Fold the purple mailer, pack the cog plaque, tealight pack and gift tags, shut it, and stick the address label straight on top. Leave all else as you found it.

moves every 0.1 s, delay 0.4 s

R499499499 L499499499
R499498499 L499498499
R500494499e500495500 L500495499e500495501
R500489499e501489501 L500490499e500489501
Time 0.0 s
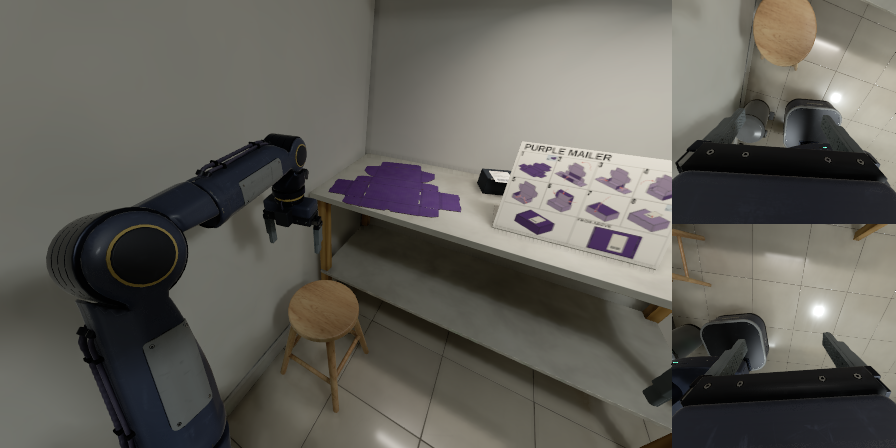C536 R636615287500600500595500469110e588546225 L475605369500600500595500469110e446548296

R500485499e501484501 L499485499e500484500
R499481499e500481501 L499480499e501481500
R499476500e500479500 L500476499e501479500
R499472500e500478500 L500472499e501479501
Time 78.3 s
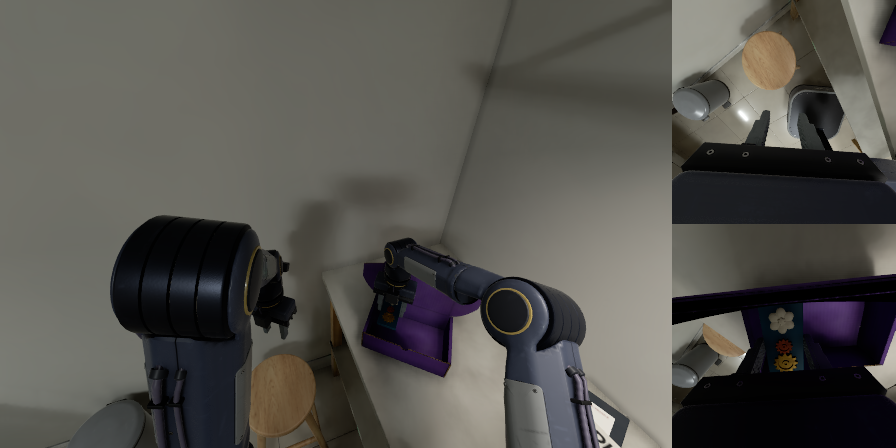C536 R542669369500600500593500463054e568580302 L462655341499600500595501468039e472543285

hold
hold
R499513498
R499528497
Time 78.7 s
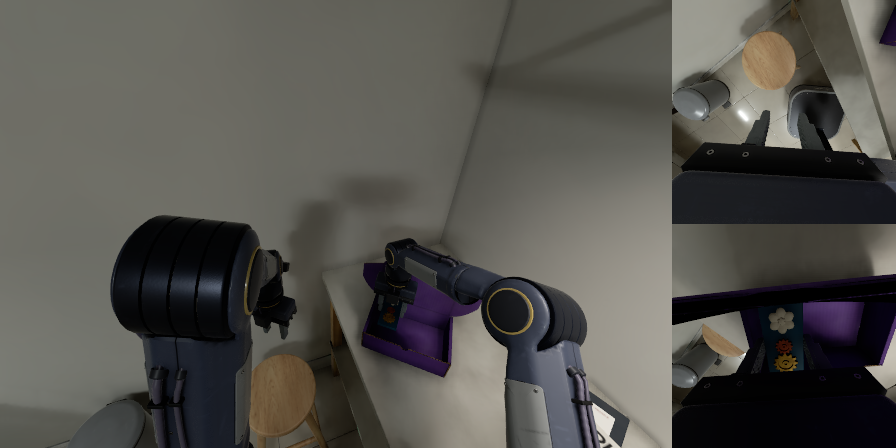C536 R542669369500600500593500463054e568580302 L462655342499600500595501468039e472543285

R499535497500499500500e503518509
R500533499
R500532499
R500531499
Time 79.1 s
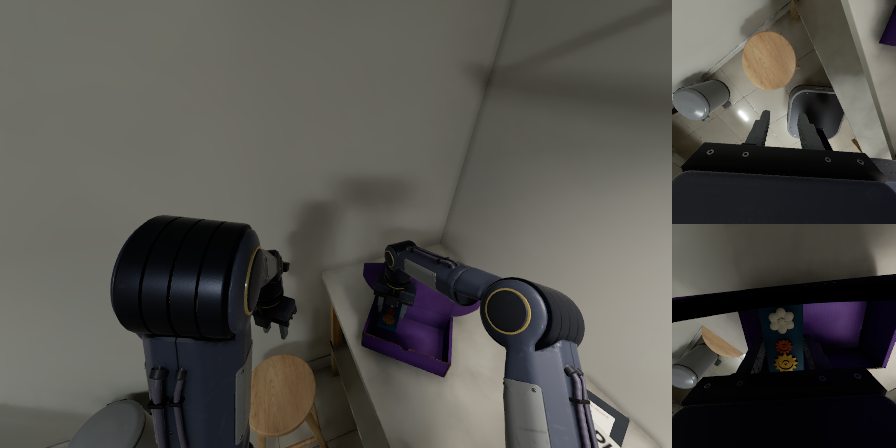C536 R542673369500600499593500463054e568580302 L462655342499600500595501468039e472543285

R500523499
R501513499
R500504499
hold
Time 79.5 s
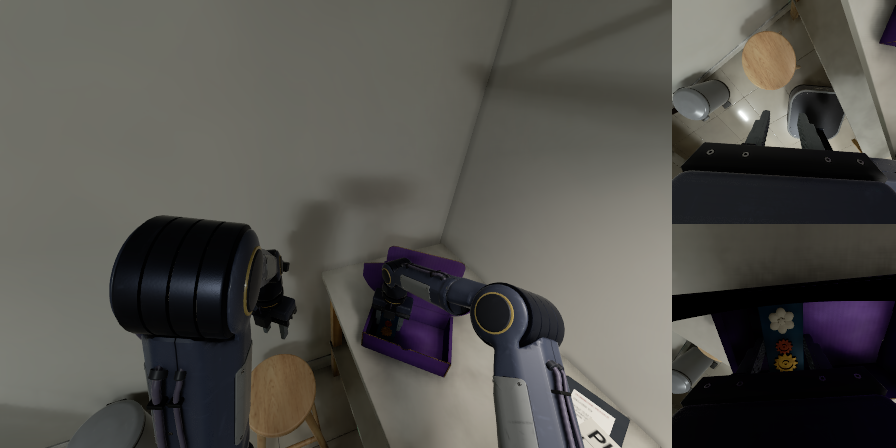C536 R542688369500600499593500463054e568588306 L462655341499600500595501468039e472543284

hold
R500499499
hold
hold
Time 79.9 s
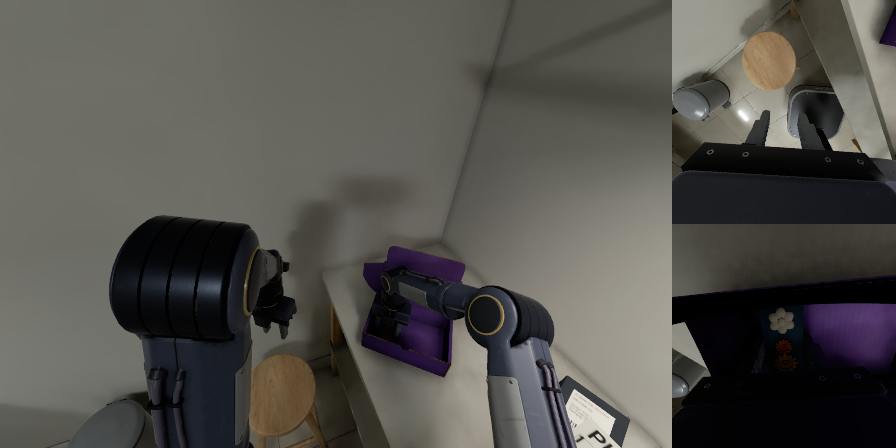C536 R542693369500600500593500463054e567592308 L462655341499600500595501468039e472543284

R500500499500500500512
hold
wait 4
R500487499
R501465499
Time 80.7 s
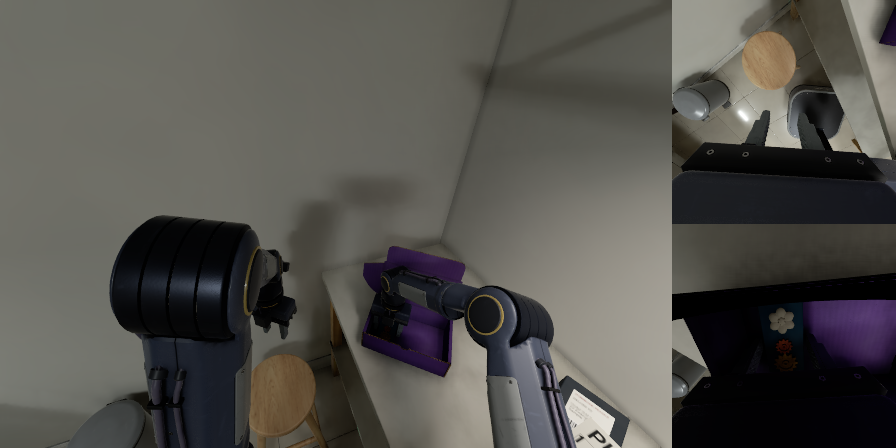C536 R542693369500600500593500463066e567592308 L462655342499600500595501468039e472543284

R503449497
R506446493
R514451488500499500500
R524457481500498500500
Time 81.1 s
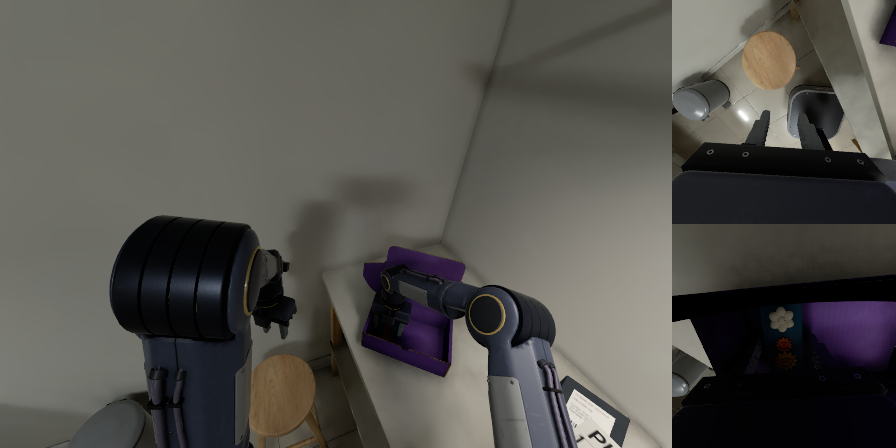C536 R542690368500600500593500463066e567591307 L462655341499600500595501468039e472543284

R532466474500497500506
R537472470500497500500
R538477468500497500500
R539480468499497500500e527481468
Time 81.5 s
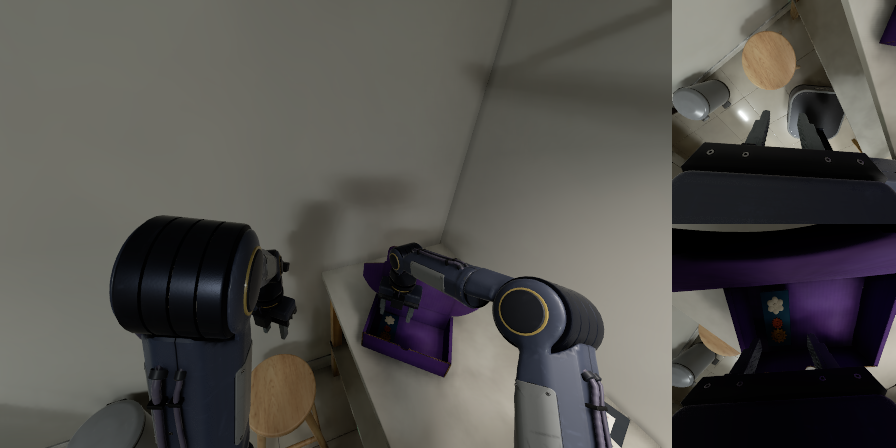C536 R546668365500600500593500464066e571578300 L462655341499600500595501468039e472543284

R540480467499497500500
R540481468499497500500
R539480468500496500500
R539480468500496500500
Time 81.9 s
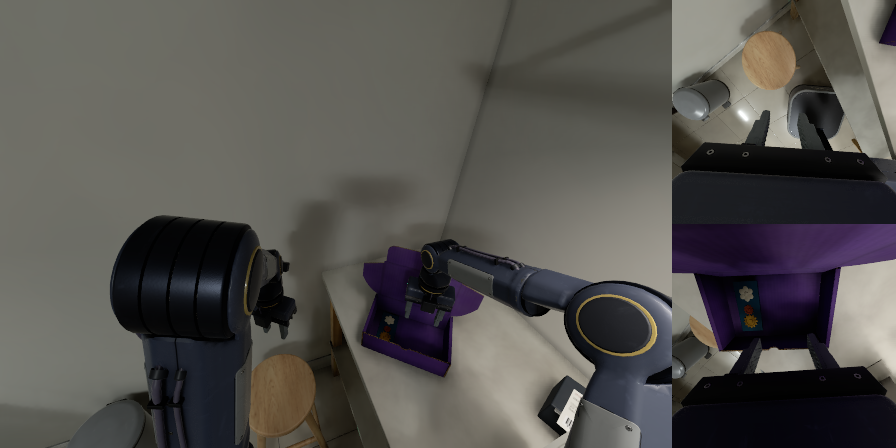C536 R561657353500600501595500468070e581566287 L462655342499600500595501468039e472543285

R539480468499497500500
R540480468499497500500
R539481469500497500500
R540480467500497500500
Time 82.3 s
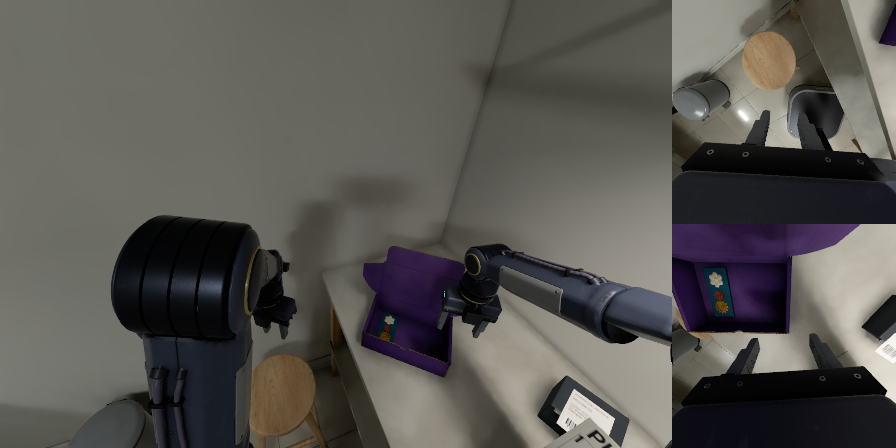C536 R578649340500600501596501474072e590558272 L462655342499600500595501468039e472543285

R540481466500496500500
R538484465499496499500
R537489463499496499500
R536494461500495500500
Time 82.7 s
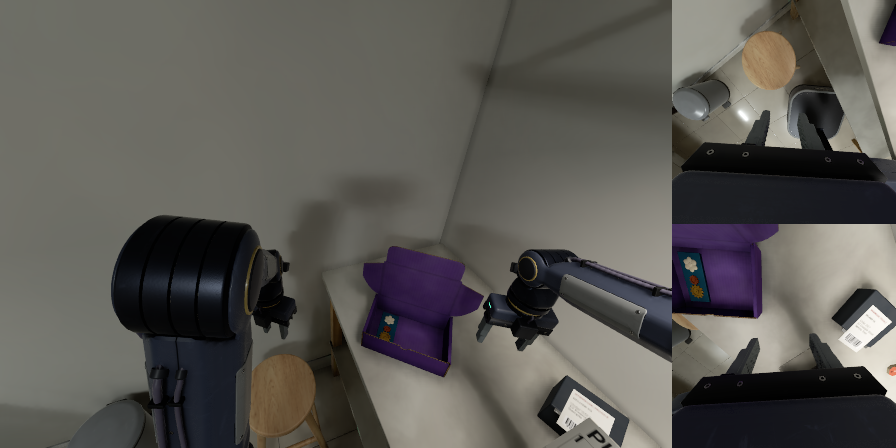C536 R596641327499600500598501478072e595553256 L462655342499600500595501468039e472544285

R536499458500494500500
R532504457500493500500
R530508457500493500500
R530510456500493500500
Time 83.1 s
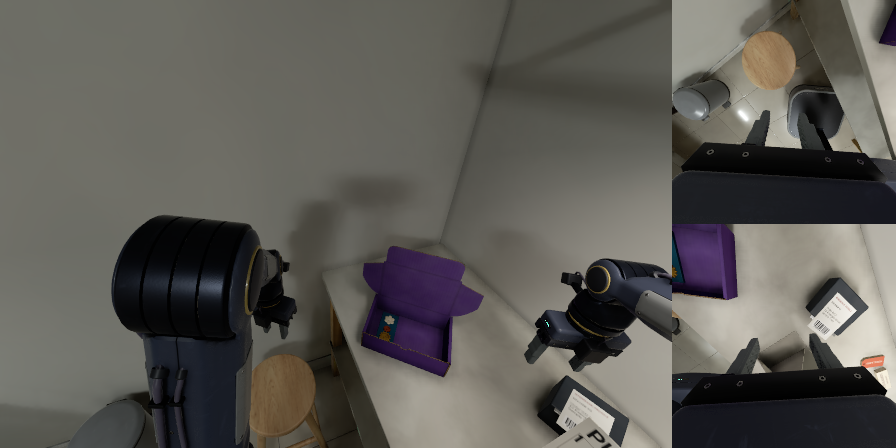C536 R612635313500600500599500484072e595550243 L462655342499600500595501468039e472544285

R530510456500493499500
R530510456499493499500
R529511456499493500500
R530511455500493500500
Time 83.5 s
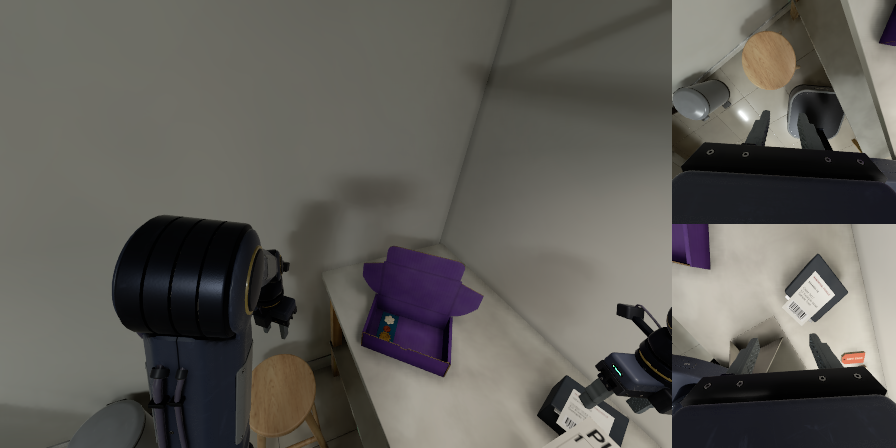C536 R626638295499600501600501494072e593548233 L462655342499600500595501468039e472544285

R529510456500493499500
R529510456500493499500
R529510456500493500500
R529511456500493500500
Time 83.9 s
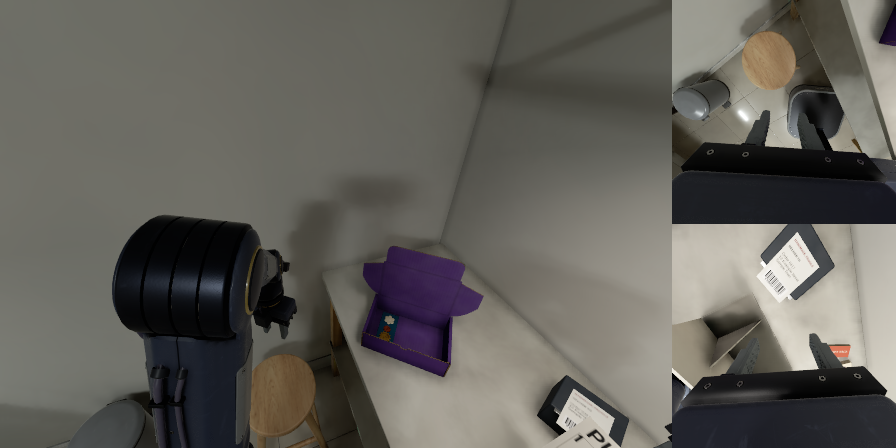C536 R640643277499600500600501505072e591547228 L462655342499600500595501468039e472544285

R529511457500493500500
R530512456500494499500
R530514459500495499500
R531517459500495499500
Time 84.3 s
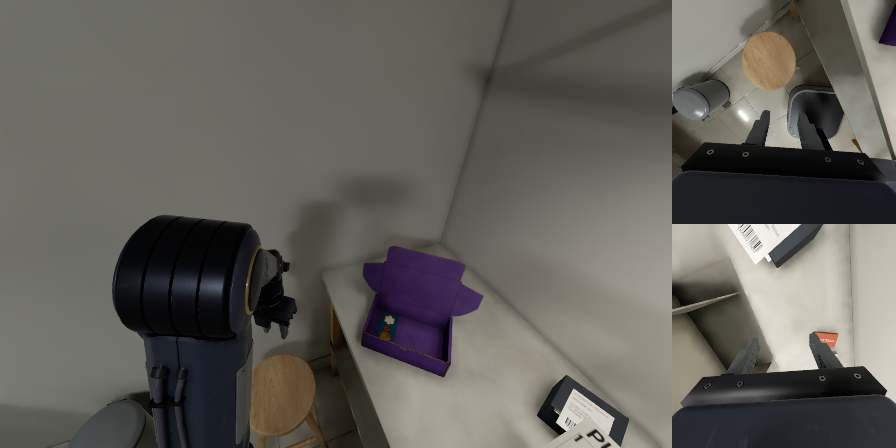C536 R653647259499600500599501515072e593548227 L462655342499600500595501468039e472544285

R532519461500496500500
R533522462e531523495
R533524465500499499500
R533526466
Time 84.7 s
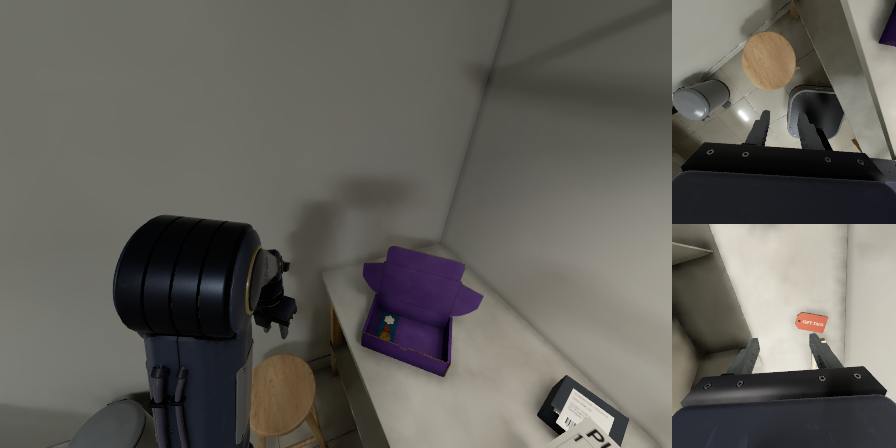C536 R666653241499600500597500523072e600552228 L462655342499600500595501468039e472544285

R533526467
R532528467
R528530472
R520533481
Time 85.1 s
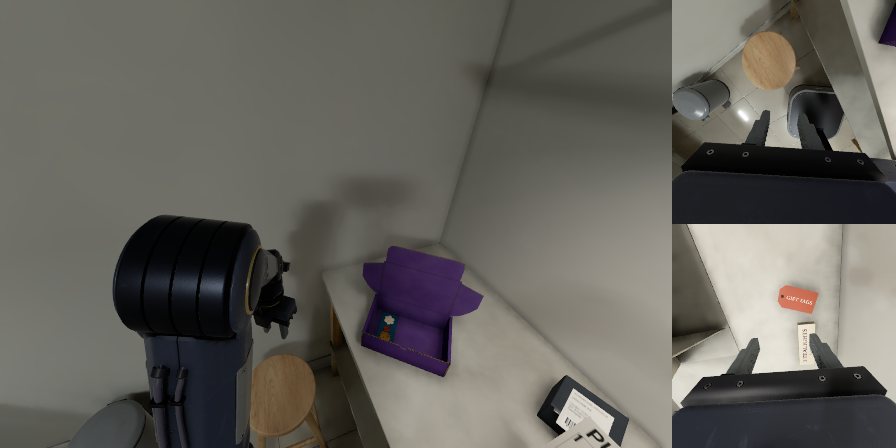C536 R680663226499600500596501526072e613561227 L462655342499600500595501468039e472544285

R512528489
R506518494
R502507497
hold
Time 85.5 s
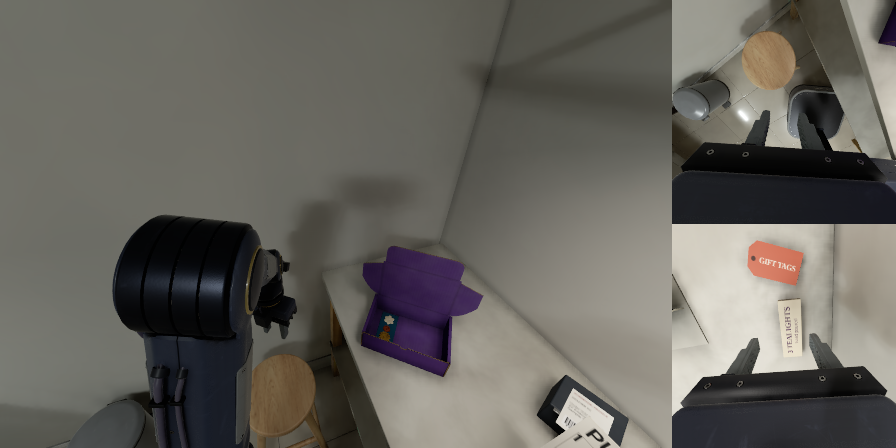C536 R693676214499600500596501526072e625576224 L462655342499600500595501468039e472544286

hold
R499499499
hold
hold
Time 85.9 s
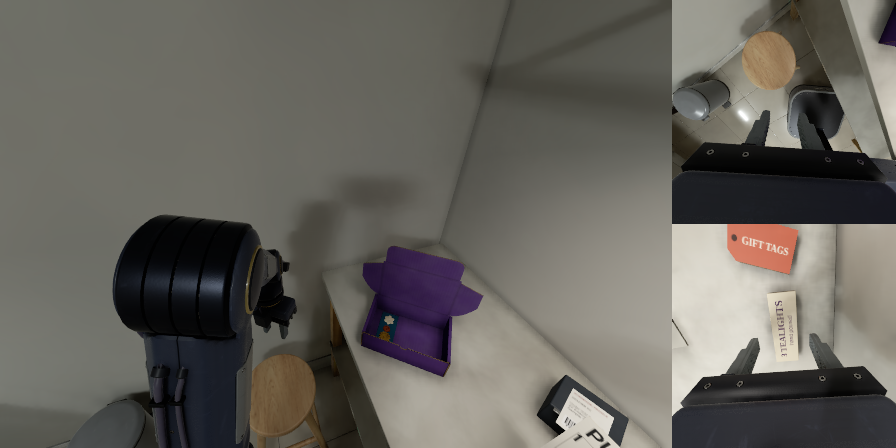C536 R696683211500600500596500526072e630583222 L462655342499600500595501468039e472544286

hold
R498498501
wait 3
R499508501500500500489
R498517502
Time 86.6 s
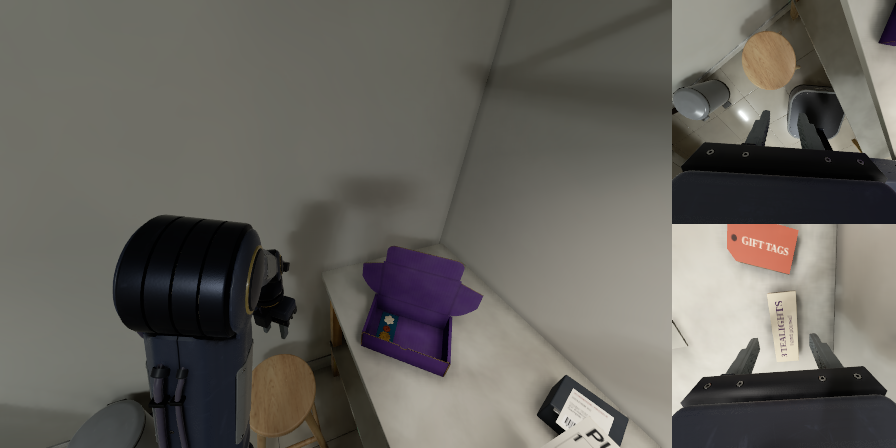C536 R696683212500600500596500526072e630583222 L462655342498600500595501468039e472544286

R498522502500499500500
R498521501
R499515500
R499509500
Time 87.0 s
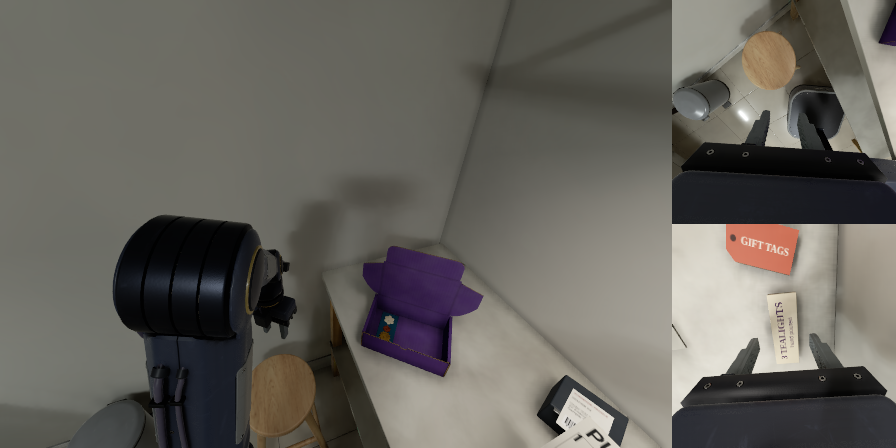C536 R696685212500600500596500526072e630584222 L462655342498600500595501468039e472544286

R500503499
R499501499
hold
R499499500500500500467
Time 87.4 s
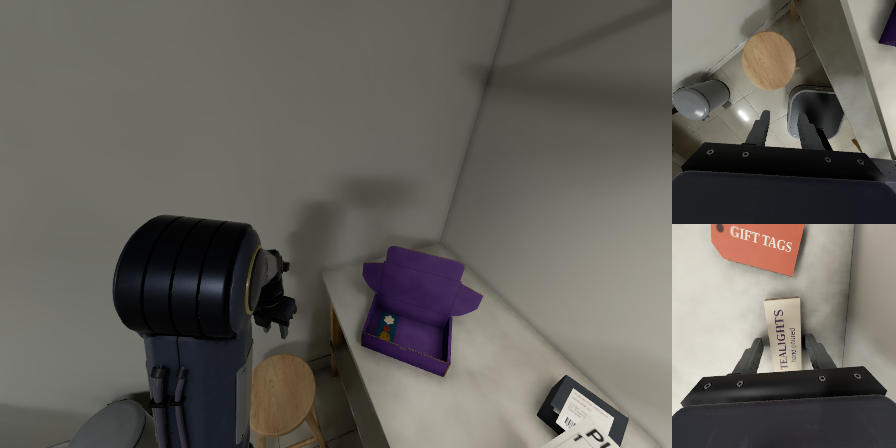C536 R696693213500600500596500527061e633589222 L462655342498600500595501468039e472544285

hold
hold
hold
hold
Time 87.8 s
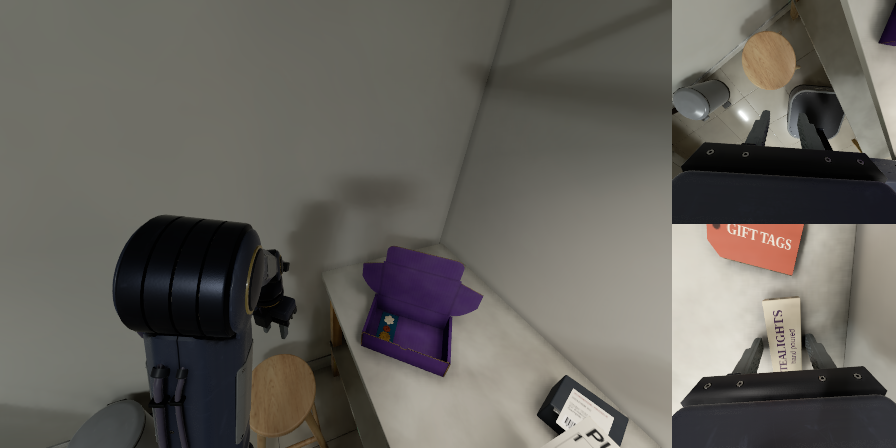C536 R696694212500600500596500527061e633589222 L462655342498600500595501468039e472544286

hold
hold
hold
R495477503500501500500
R491457509
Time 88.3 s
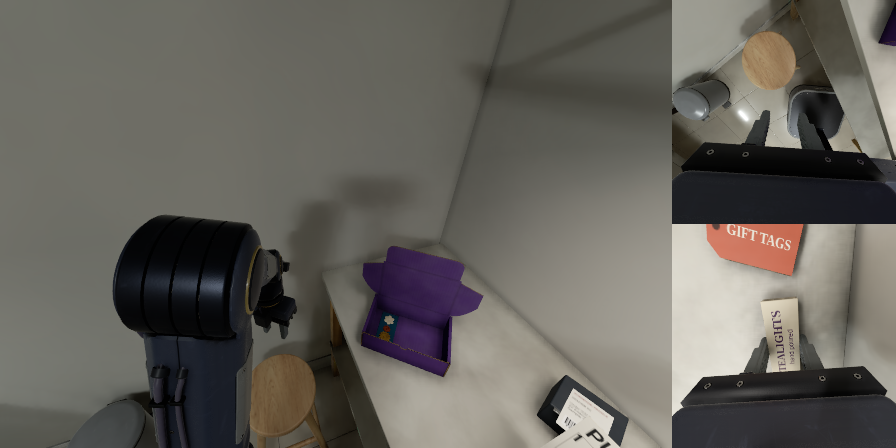C536 R696694213500600500596500527040e633589222 L462655342498600500595501468039e472544285

R483451519500503499500
R474462529500504500500
R470467535500505501500
R468471538500505501500
R467474539500506501500
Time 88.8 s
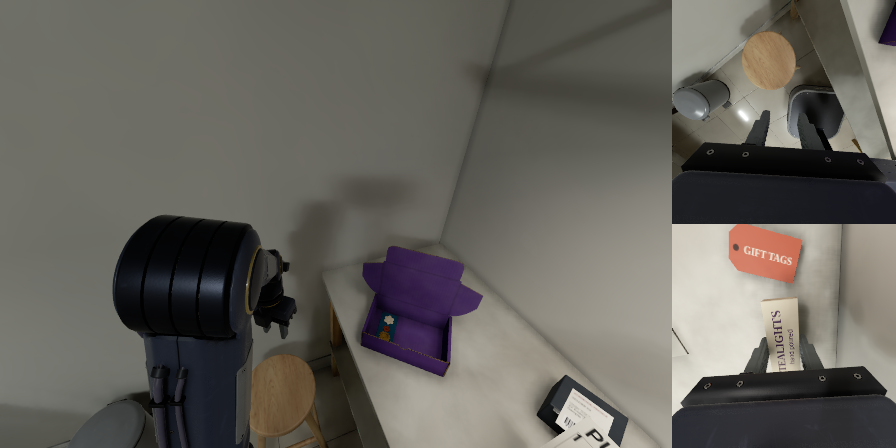C536 R693683215500600500597500526040e630583223 L462655342498600500595501468039e472544286

R467477539500506500500
R467478541500505500500
R467481540500505501500
R467483542500505501500
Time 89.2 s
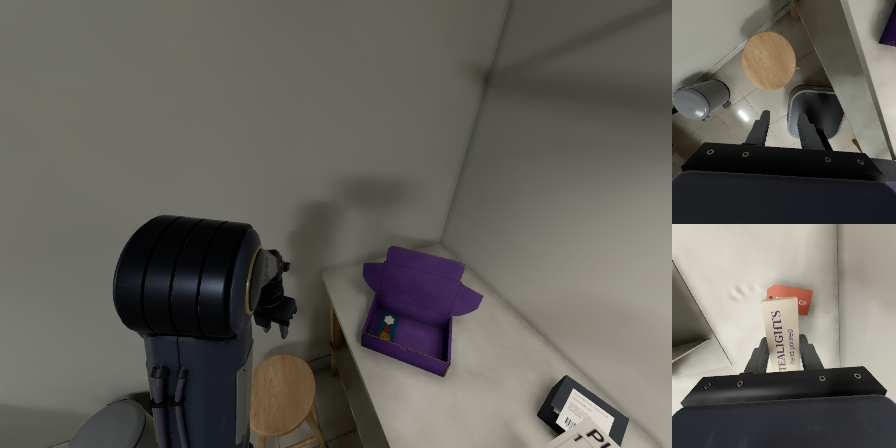C536 R681670230500600500598500519040e619567229 L462655342498600500595501468039e472544285

R467485543500504500500
R466487544501504500500
R466489544501504500500
R468490543500504500500
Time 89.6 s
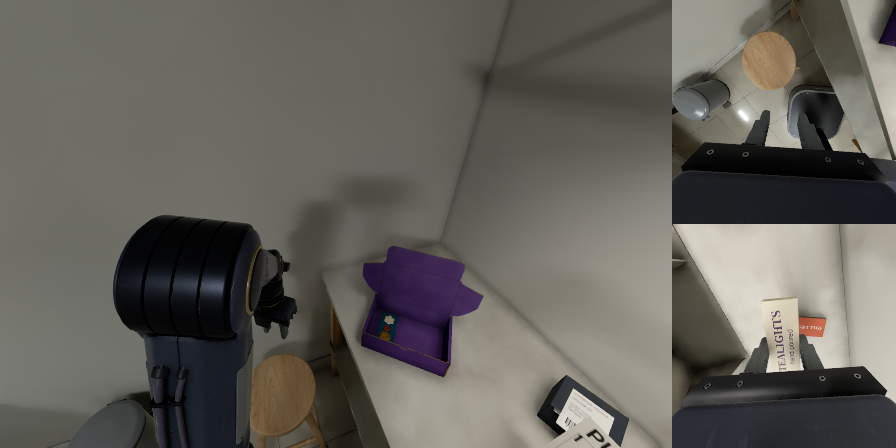C536 R667662247500600500599500511040e608557232 L462655342498600500595501468039e472544285

R468489544500504501500
R467490545500504501500
R467490545500504500500
R468490543500504500500
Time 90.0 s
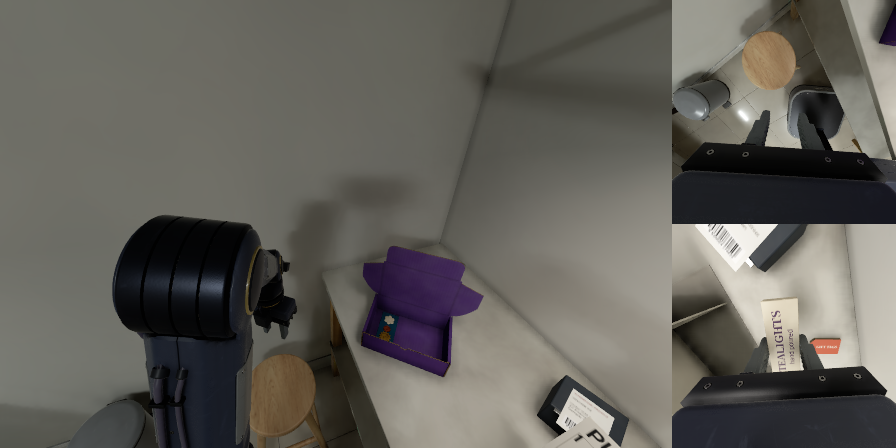C536 R653657266500600500600500505040e600551233 L462655342498600500595501468039e472544285

R467490544501505500500
R467492544501505500500
R465493544500504500500
R464496543500504500500
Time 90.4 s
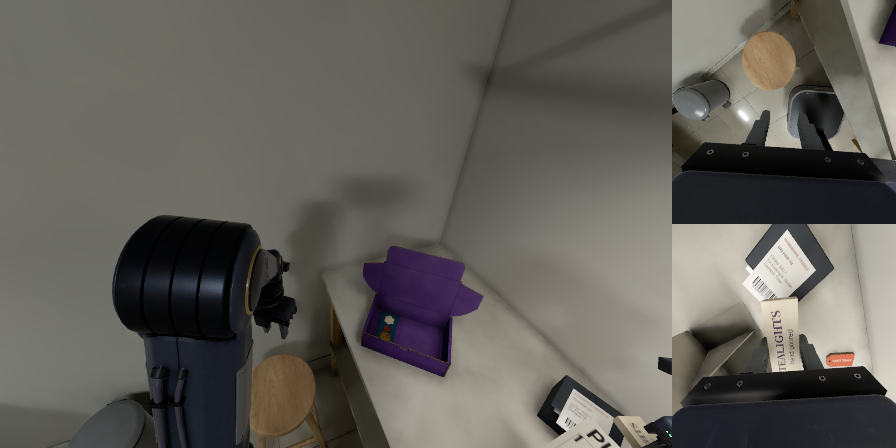C536 R640653284500600500600500499040e597550236 L462655342498600500595501468039e472544285

R464499543500505500500
R464502541500506501500
R462505540501506501500
R462508539501506500500
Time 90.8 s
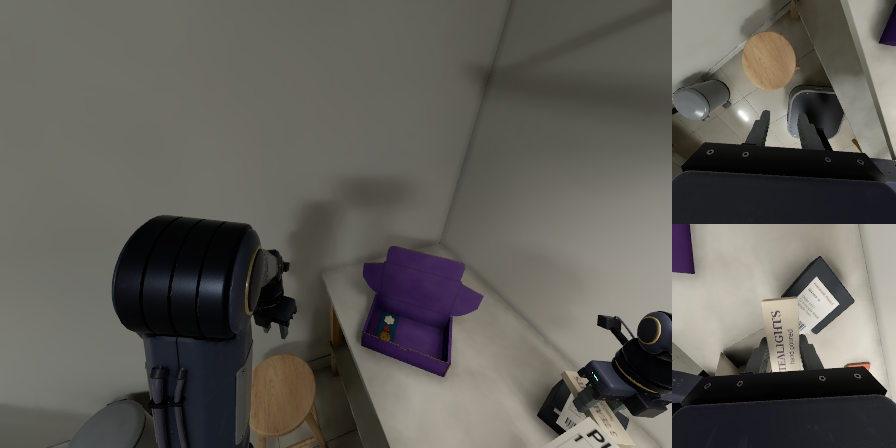C536 R625650303500600500600500492040e596550242 L462655342498600500595501468039e472544285

R461511538501506500500
R461512537500506500500
R462513536500505500500
R460513537500505500500
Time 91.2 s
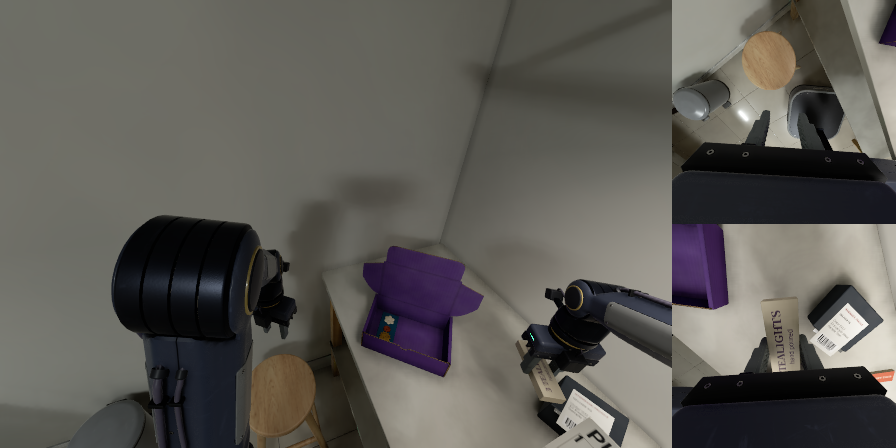C536 R610652320500600500599500484040e595552253 L462655342499600500595501468039e472544285

R461513537501506500500
R462514536501506500500
R463515535501506500500
R466517531501505500500
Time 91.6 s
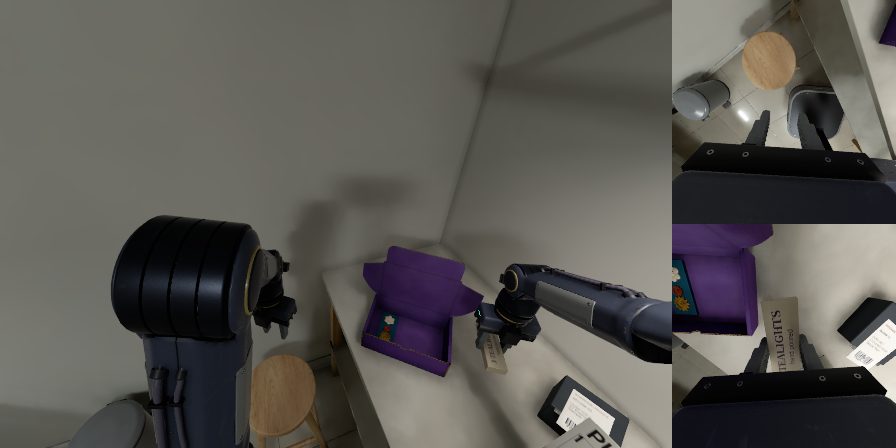C536 R593657336500600499597500475040e591557268 L462655342499600500595501468039e472543285

R474518524501504500500
R484514515500503500500
R491508508
hold
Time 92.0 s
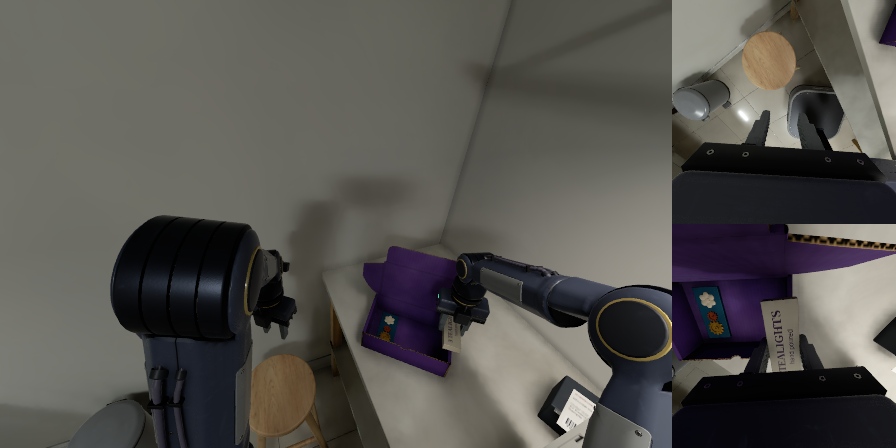C536 R577664352500600500594500467040e584563283 L462655342499600500595501468039e472543285

hold
hold
hold
hold
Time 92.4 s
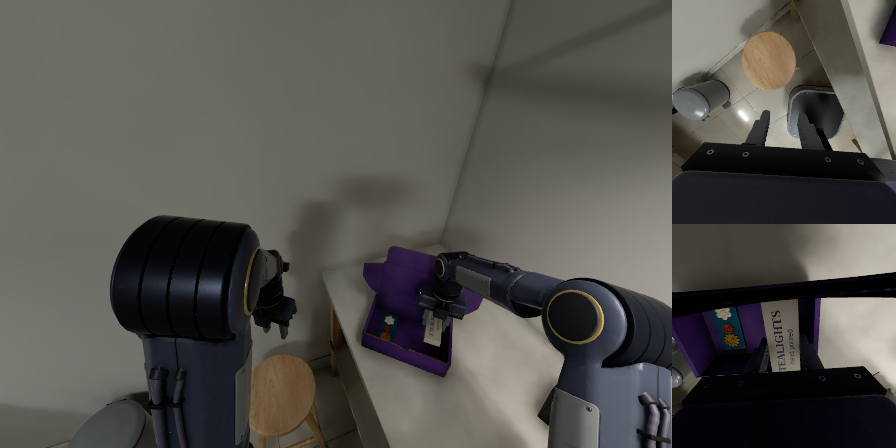C536 R570669358500600499593500464040e579569291 L462655341499600500595501468039e472543284

R501500498
hold
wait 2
R499513499
R499527498
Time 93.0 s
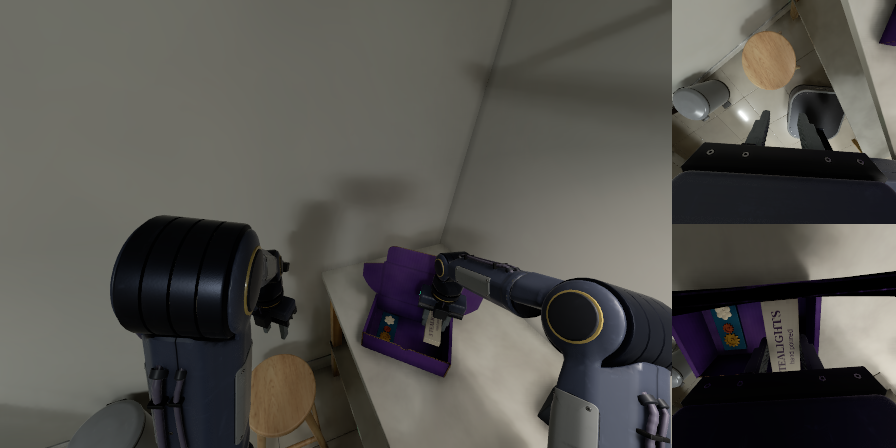C536 R570669358500600500593500464040e579569291 L462655342499600500595501468039e472543285

R500535498
R500533499
R499533499
R499532499
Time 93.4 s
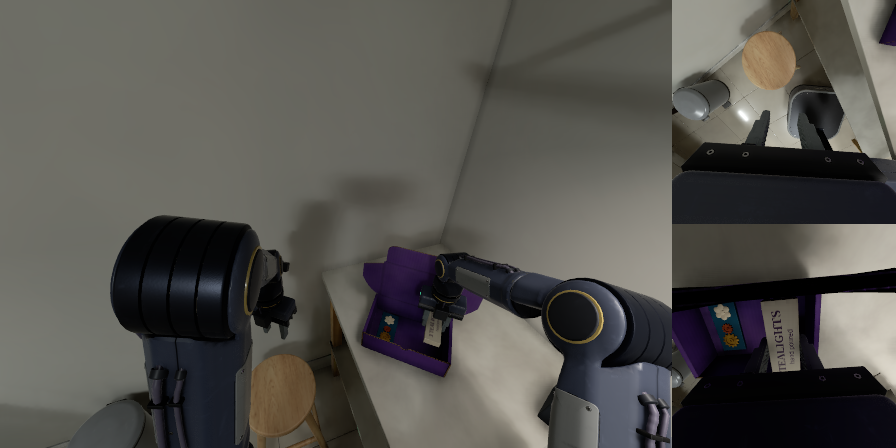C536 R570671358500600500593500464040e579570292 L462655342499600500595501468039e472543285

R500523499
R501513499
R500504499
hold
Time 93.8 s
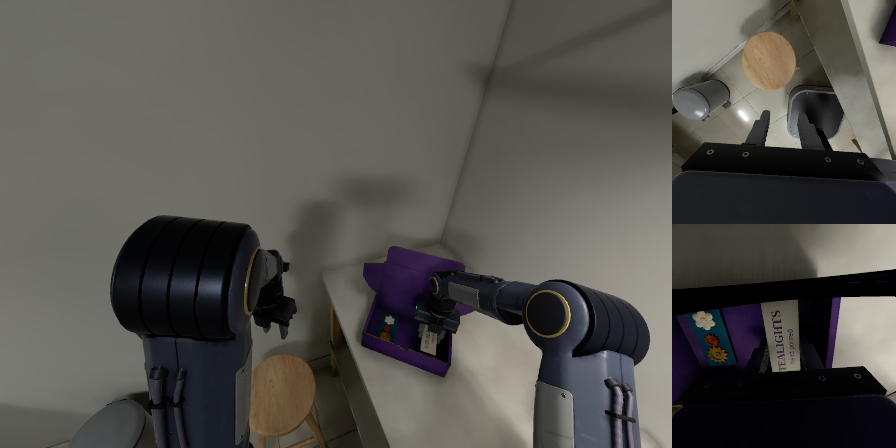C536 R570686357500600499593500464040e578577297 L462655342499600500595501468039e472543285

hold
hold
R500499499501500500513
hold
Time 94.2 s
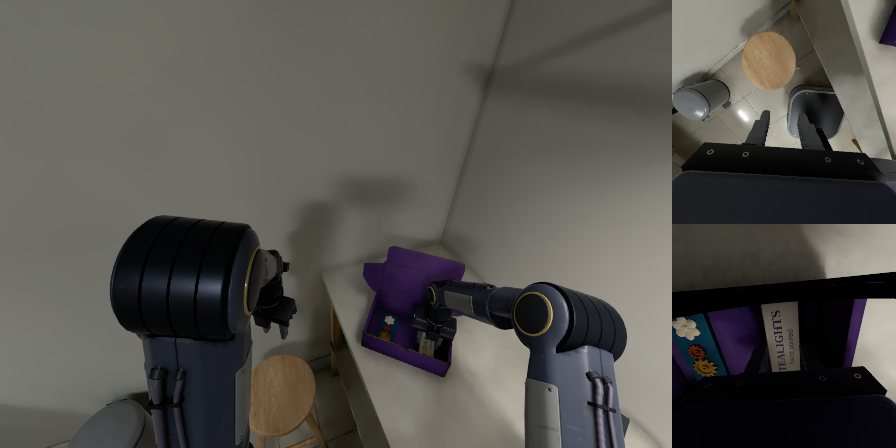C536 R570693357500600500593500464040e578581300 L462655341499600500595501468039e472543285

hold
hold
hold
hold
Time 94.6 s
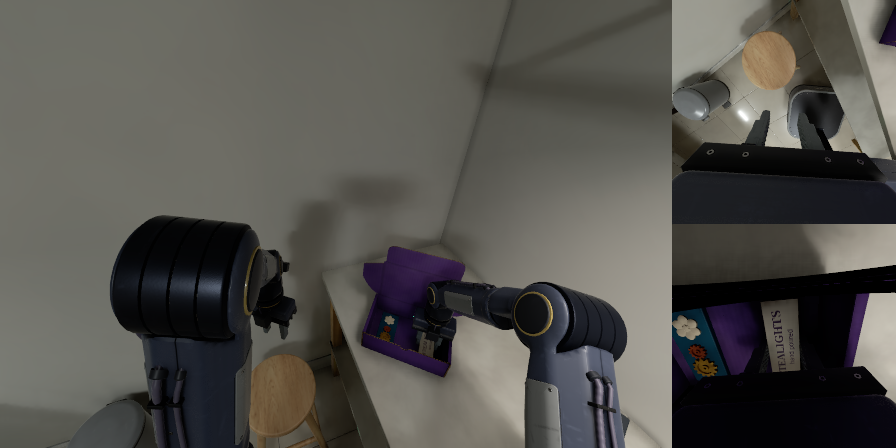C536 R570693357500600500593500464040e578581300 L462655342499600500595501468039e472543285

R500487499
R500465499
R501448498
R504443495
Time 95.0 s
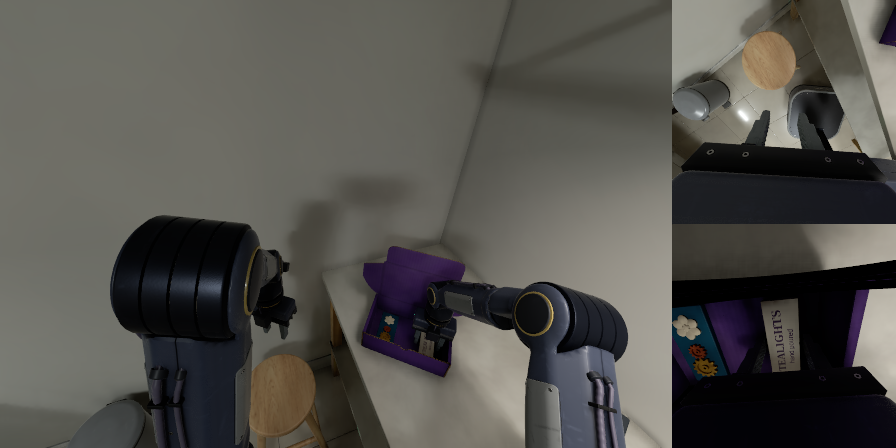C536 R570693357500600500593500464053e578581300 L462655342499600500595501468039e472543285

R509447490499499500500
R516448485499498500500
R521451480500497500540
R524455476500497500540
